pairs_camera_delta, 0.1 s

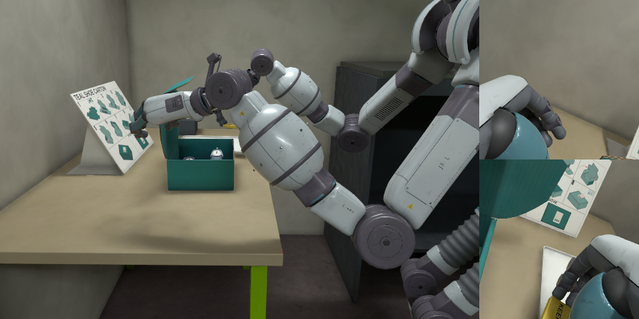R -36 -142 1502, -1 95 30, -91 -13 38, 52, tips 22 16 153, 29 88 155, 5 88 154. L -210 -85 1006, -35 33 88, 91 -12 41, 44, tips 22 -26 153, 30 -90 155, 5 -91 155. Base. Camera 1217, 1 -96 -29

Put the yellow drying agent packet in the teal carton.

R: position x=-24 y=+11 z=-47 rotation rx=-0.6 ry=-7.7 rz=-2.2 grip=-15 thumb thumb_x=+1 thumb_y=+12 thumb_z=-1 index index_x=+0 index_y=-8 index_z=-1 middle middle_x=+0 middle_y=-4 middle_z=-1 | L: position x=+0 y=+0 z=+0 rotation rx=-0.1 ry=+0.1 rz=+0.1 grip=+1 thumb thumb_x=+0 thumb_y=+0 thumb_z=+0 middle middle_x=+1 middle_y=+0 middle_z=+0 | base forward=+0 left=+0 turn_left=+0.0
